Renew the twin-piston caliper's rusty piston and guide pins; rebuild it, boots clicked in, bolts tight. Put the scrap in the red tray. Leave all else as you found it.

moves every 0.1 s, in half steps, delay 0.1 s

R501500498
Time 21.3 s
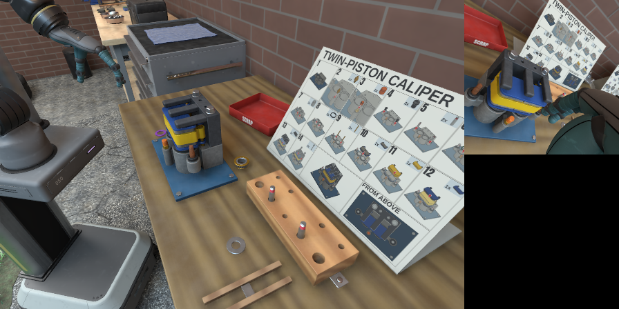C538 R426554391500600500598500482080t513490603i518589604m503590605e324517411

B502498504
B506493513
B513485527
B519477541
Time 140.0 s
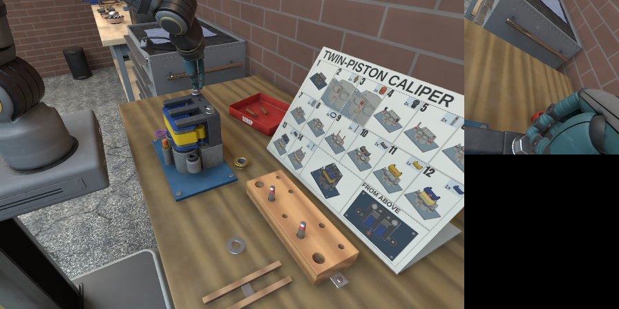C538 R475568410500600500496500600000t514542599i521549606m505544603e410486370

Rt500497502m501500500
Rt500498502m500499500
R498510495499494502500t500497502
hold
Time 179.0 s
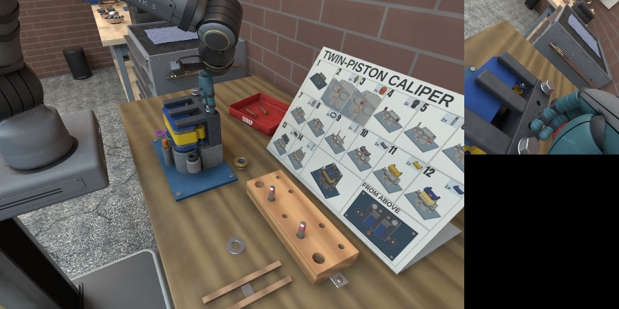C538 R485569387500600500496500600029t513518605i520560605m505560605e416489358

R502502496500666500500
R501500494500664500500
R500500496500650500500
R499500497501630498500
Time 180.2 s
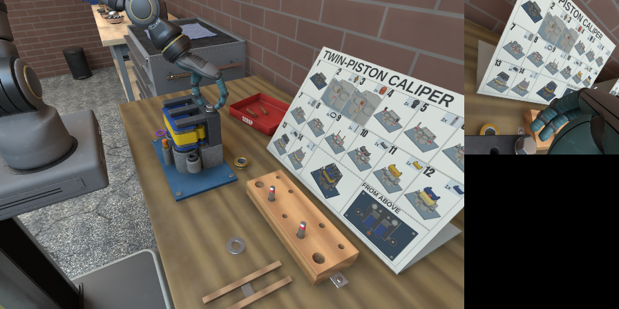C538 R485568387500600501589500454029t513518605i520560605m505560605e389494407

R500508500500664500500
R500506500500666500500
R501504498497666501500
R500504500499666502500
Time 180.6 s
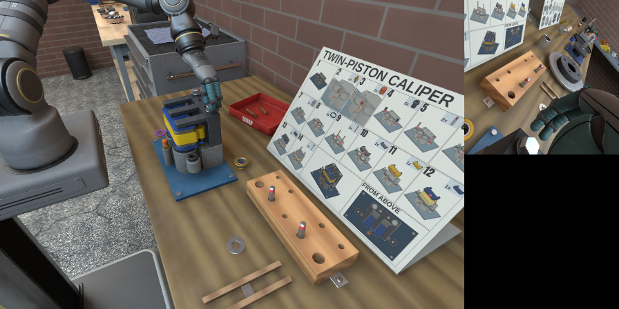C538 R486569387501600501524501403029t513518605i520560605m505560605e402514424

R500504500499664502500
R498502499501664503500e640540449
R498500499501642503500
R499496497501598503500
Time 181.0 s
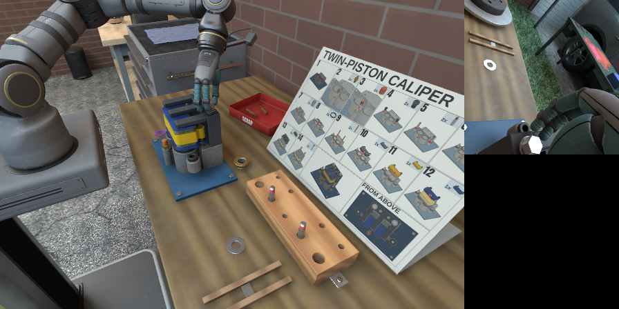C538 R486570387501600500442501418029t513518605i520560605m505560605e423522420

hold
hold
hold
hold
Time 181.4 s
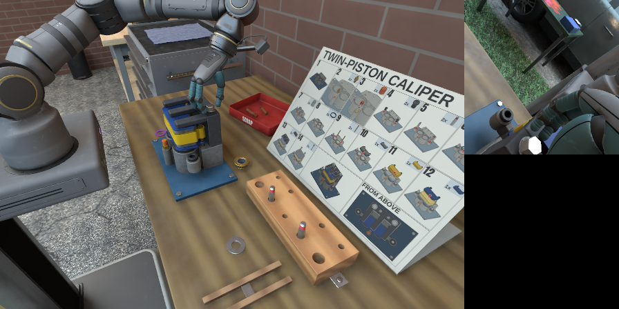C538 R485569387500600500419500441029t513518605i520560605m505560605e428523416

hold
Rt500506500i500496500m500495500
hold
Ri500496500m500495500
Rt500505500i500495500m500495500
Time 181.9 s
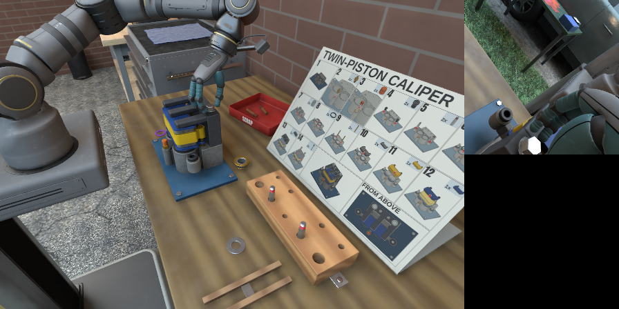C538 R485569387500600500419500441021t513523605i520557605m505556605e428523416

Rt500505500m500495500
Rt500505500i500495500m500495500
Rt500501500i500495500m500495500
Ri500495500m500499499
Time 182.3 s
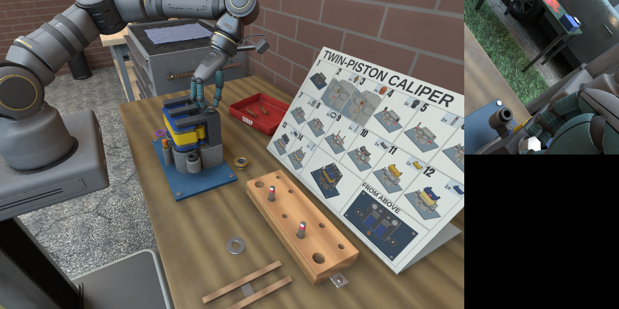C538 R485569387500600500419500441013t513526605i520552605m505552606e428523416

Rm500500499
Rt500510497i499498499m500496498
Rt501516495i499496498m500493498
Rt501516495
R500500500500480500500i499495498
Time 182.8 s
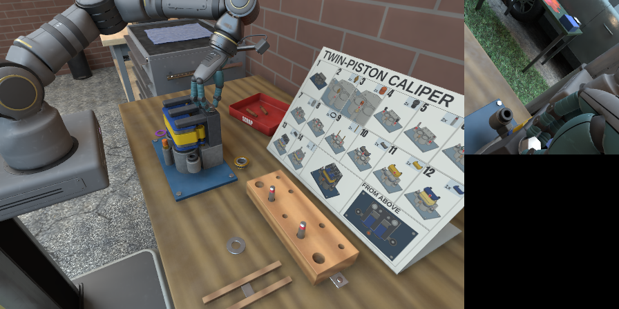C538 R486569387500600500419500441010t513527605i520550605m506551605e428523416

R500500500501434498500t501514496e448476525
R501500498501386498500
R501500498501352498500t501515495m499493497
R501500498498338499500t500516494i498494498m499492496
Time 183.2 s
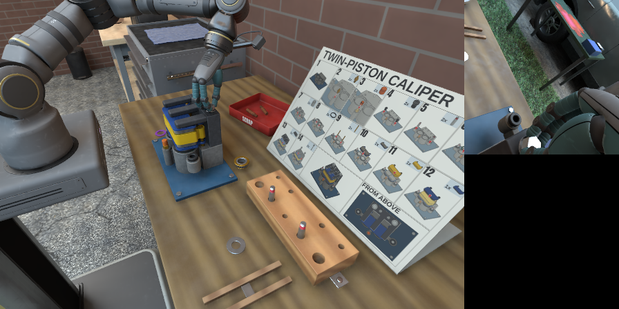C538 R486569387501600501452501412009t515528605i520549605m505550605e418519421

R498498499497332501500t499517493m499491496
R498498499496330500500t499517493e363404469
R499498497498330499500i499493498
R499498497498330499500t498517494
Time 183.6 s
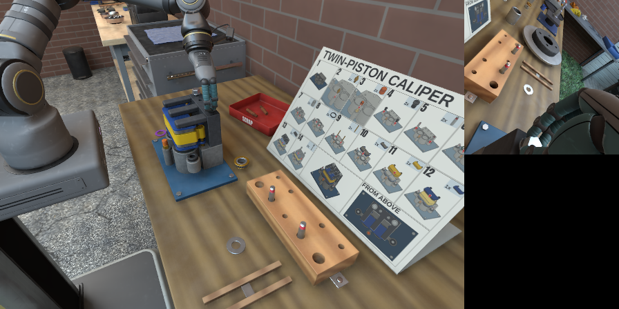C538 R486569387500600501536501407008t515529604i519549605m504550605e397506419

R499498497498330499500
R499498497498340499500
R499500497499360497500
R500502496501380498500
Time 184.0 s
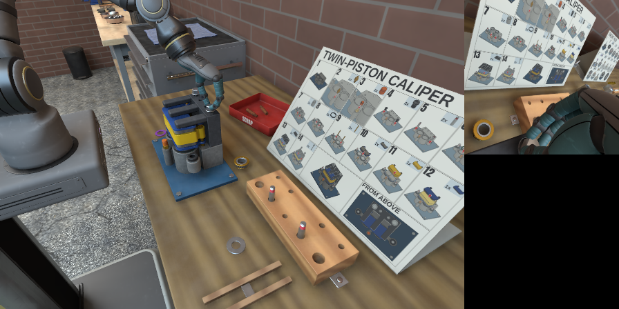C538 R486568387500600500593500465006t515530604i520548605m504550605e389488395

R498508495500394500500t496515494i499495498
R500514496499402502500t500514494i499496498
R500514496497406501500
R500514496497408501500
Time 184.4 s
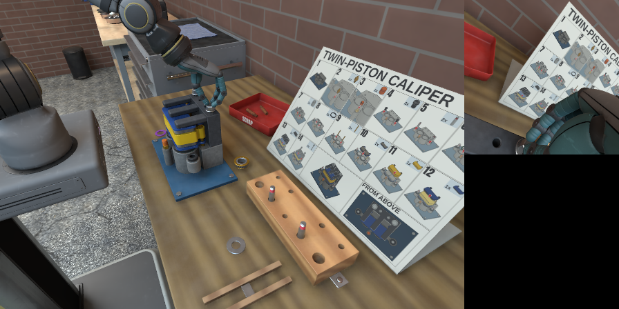C538 R485567387500600500598500517002t514533603i519547604m504549605e392483375

R502514496500402500500
R502514496500382500500
R503514499500360500500
R503512499501342498500e612530424
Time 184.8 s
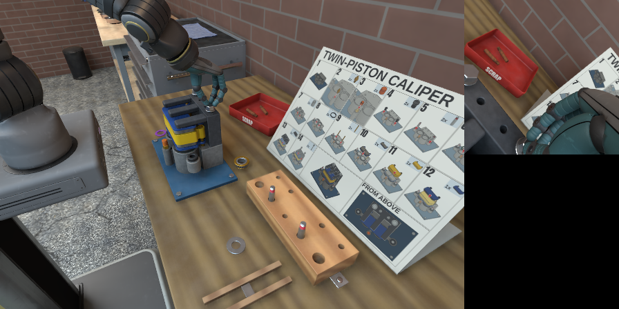C538 R485567387500600499574501567002t515533603i519547604m504549605e399484368

R503512499503334499500
R501512498502330501500
R501512498502330501500
R501514498500330500500
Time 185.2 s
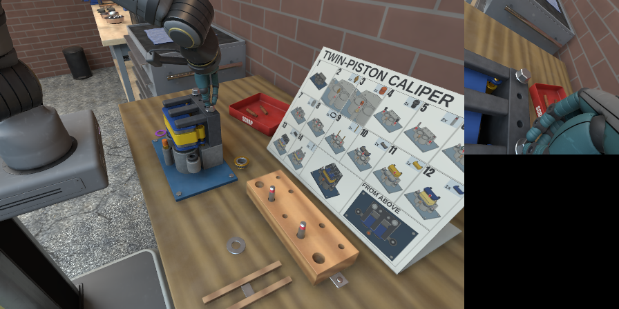C538 R485567387500600500496500600002t514533603i519546604m504549605e417490357

R501514498500332500500
R501514498500332500500
R501514498499346502500
R503514499501390503500
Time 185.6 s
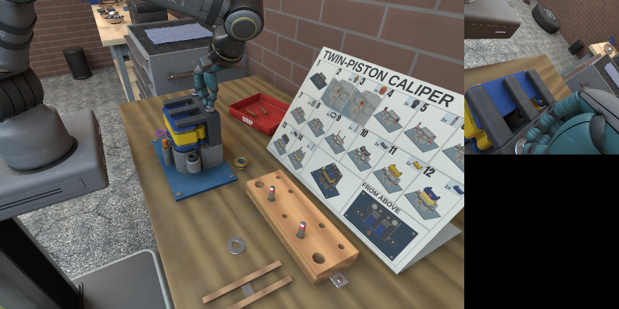C538 R485567387501600500421501562002t514532603i519546604m504549605e434501357

hold
R501514498501474503500
hold
hold
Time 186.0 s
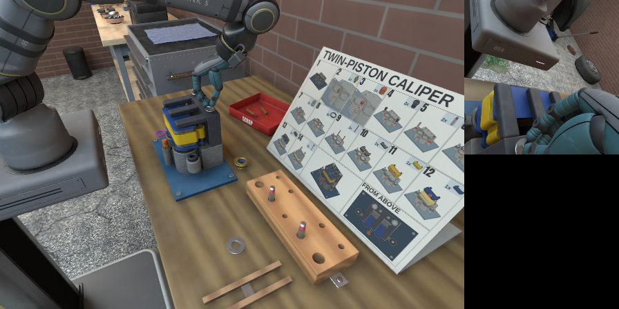C538 R485567387501600500408500538002t514532603i519546604m504549605e437505359

hold
Rt500514495
Rt499506497i500502500m500498498
Rt499494500i501509501m501507500
Rt498487501i501514502m501511501
R500512500t498485502i501515502m501512501
